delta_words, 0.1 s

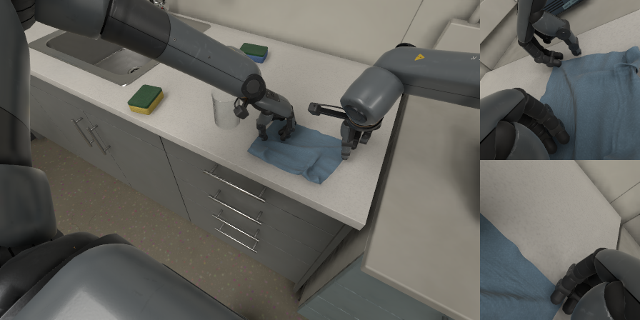R 268 469 406, 8 98 -17, 48 11 87, 30, tips 17 24 123, 26 70 124, 6 70 124, -13 40 67. L 89 473 456, 0 100 0, -99 0 -17, 31, tips 17 -23 124, 26 -71 124, 6 -70 124, -13 -40 67. Camera 489, 0 79 62, 100 0 0

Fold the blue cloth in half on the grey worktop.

R down 2 tipaway 0 open 2t500500500i500505501m500500500r500499500 L down 1 away 1 tipaway 0 open 1t500500500i500499500r500500500
